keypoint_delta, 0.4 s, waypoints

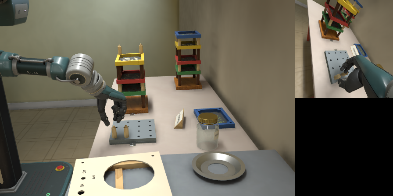R -134 385 889, 0 100 0, 70 0 71, 24, tips 15 27 124, 24 66 125, 6 67 125, -10 40 66, -21 39 60. Base. Camera 469, -1 33 94, 100 4 0

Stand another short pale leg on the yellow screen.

R501515500496500497502500503t500500500i500499500m500499500r500500500l500500500 B500500500
